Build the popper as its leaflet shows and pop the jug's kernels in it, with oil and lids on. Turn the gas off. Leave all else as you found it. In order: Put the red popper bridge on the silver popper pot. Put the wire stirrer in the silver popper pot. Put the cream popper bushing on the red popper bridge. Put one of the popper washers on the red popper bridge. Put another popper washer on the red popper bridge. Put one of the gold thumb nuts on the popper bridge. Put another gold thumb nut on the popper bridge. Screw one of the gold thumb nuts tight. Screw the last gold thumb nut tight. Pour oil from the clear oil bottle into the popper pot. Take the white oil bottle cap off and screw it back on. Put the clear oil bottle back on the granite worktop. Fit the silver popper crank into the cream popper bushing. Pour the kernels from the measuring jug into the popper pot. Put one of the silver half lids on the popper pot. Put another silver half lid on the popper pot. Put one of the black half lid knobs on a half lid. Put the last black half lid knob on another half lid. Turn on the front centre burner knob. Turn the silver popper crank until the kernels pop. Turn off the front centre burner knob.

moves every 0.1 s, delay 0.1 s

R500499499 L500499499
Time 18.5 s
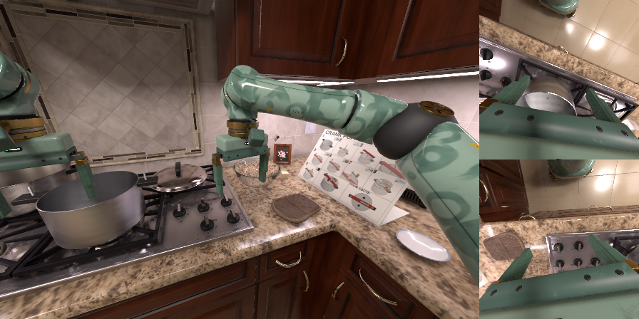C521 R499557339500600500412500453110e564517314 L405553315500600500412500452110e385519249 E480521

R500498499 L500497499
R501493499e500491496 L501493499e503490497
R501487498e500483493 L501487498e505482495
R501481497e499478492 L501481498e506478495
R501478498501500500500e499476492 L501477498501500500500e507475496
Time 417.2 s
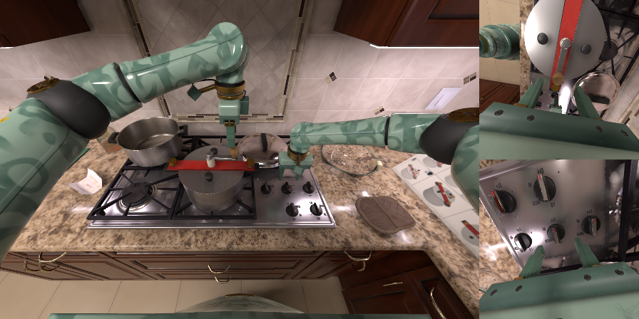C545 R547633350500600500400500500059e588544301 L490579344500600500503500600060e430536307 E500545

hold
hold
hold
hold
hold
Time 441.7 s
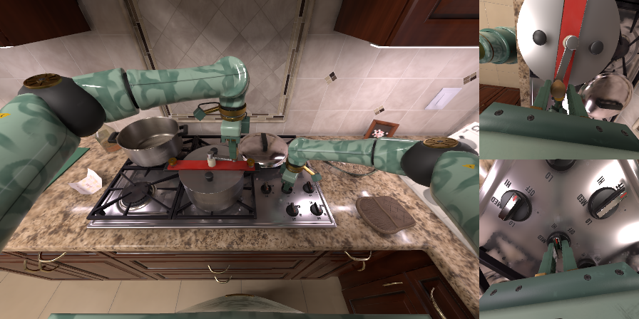C545 R548648349500600500449500414013e588558300 L491591346499600499488501599031e431533307 E500545

L487499535501446499500
L480500531501446500500
L475499526501447500500
L472499521501449500500
L470499515500451500500
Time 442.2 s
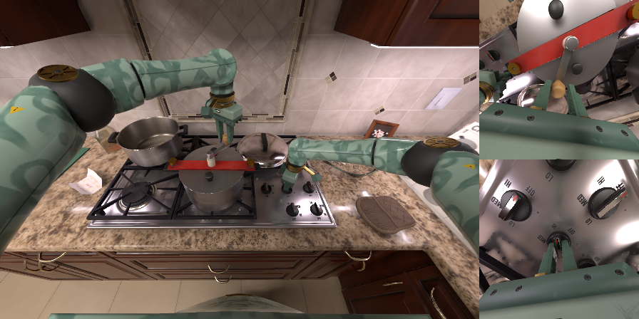C545 R548648349500600500449500414013e588558300 L480591362500600500411500545031e434531307 E500545

L469500509500452500500
L470500502500455500500
L471500497500458500500e475487494
L473499494500461500500e477485494
L477499491500464500500e476489493
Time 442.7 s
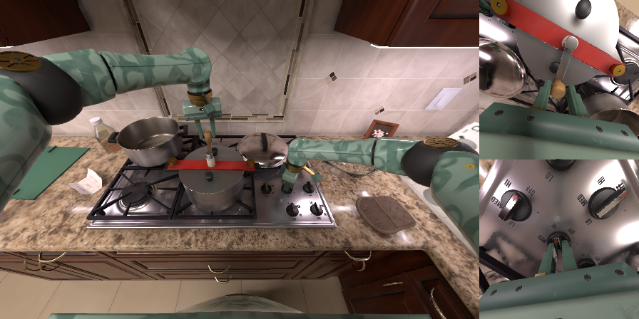C545 R548648349500600500449500414013e588558300 L465592363500600500406500465031e423526305 E500545

L481499489500467500500e477492493
L484500488499470500500e480492492
L487500488499474500500e484492493
L490500488499478500500
L493499490500482501500e488497495
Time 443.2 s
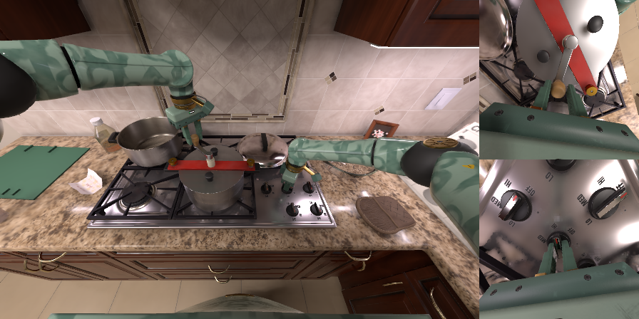C545 R548648349500600500449500414013e588558300 L456592357500600500437500423031e413521301 E500545

L495499492500486501500e490501497
L497500495500491500500
L498500496499495500500
hold
L501499499500499500500
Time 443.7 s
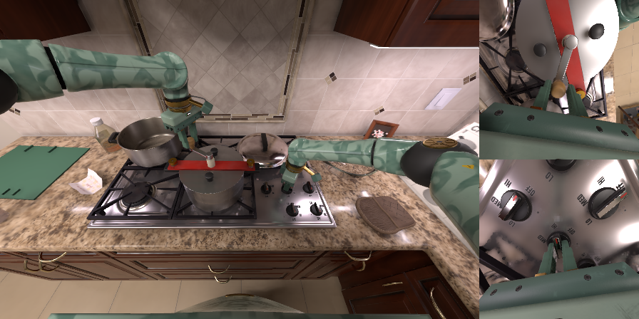C545 R548648349500600500449500414013e588558300 L454592354500600500450500414031e409521300 E500545

L501499500
hold
hold
hold
hold
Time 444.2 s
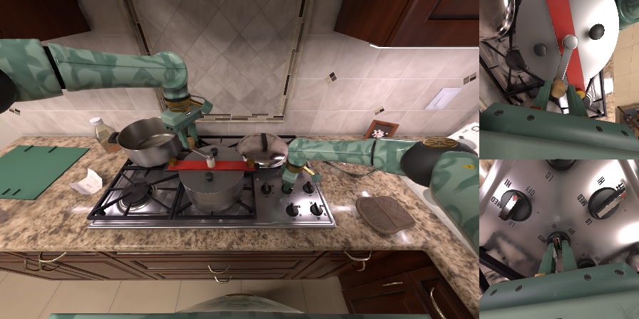C545 R548648349500600500449500414013e588558300 L454592354500600500450500413031e409521300 E500545

hold
hold
hold
hold
hold
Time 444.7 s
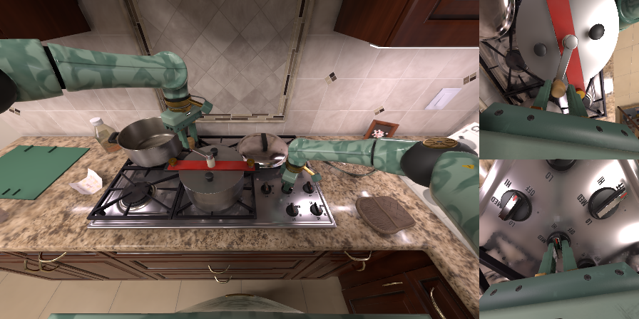C545 R548648349500600500449500414013e588558300 L454592354500600500450500413031e409521300 E500545

hold
L501500501500502500500
L502500502500504500500
L504499504500508500500
L506499506500512500500
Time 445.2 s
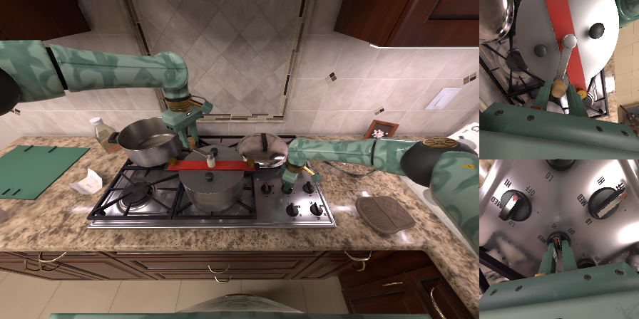C545 R548648349500600500449500414013e588558300 L455591355500600500444500417031e410522300 E500545

L508500508500516500500
L510500510500520500500
L513499511501524500500
L516500512501527500500
L519500511500531500500
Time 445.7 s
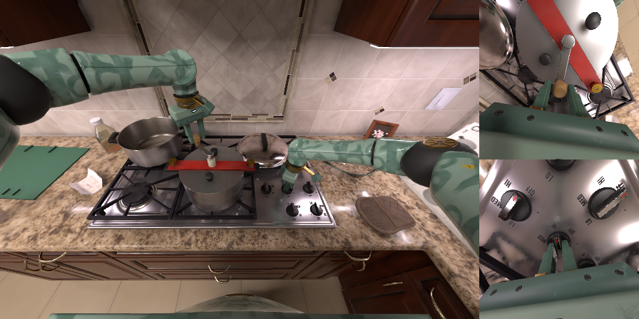C545 R548648349500600500449500414013e588558300 L461592361500600500417500445031e417527304 E500545

L523500509500535500500
L526500507501538500500
L529500504501541500500
L531499499501544500500
L532499494500546500500
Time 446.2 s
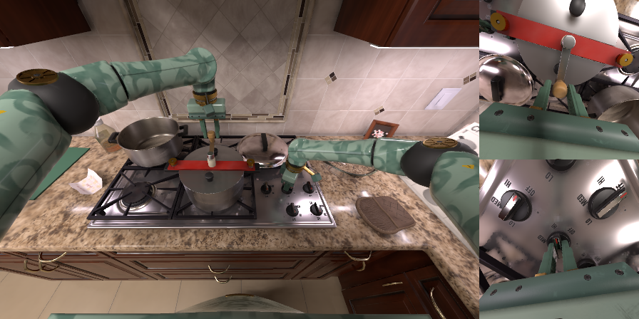C545 R548648349500600500449500414013e588558300 L474591364500600500401500514031e430534307 E500545

L531500488500548500500e515505501
L530500482501550500500e508504501
L527500476501552500500e502504501
L523500471500554500500
L516500466500554500500
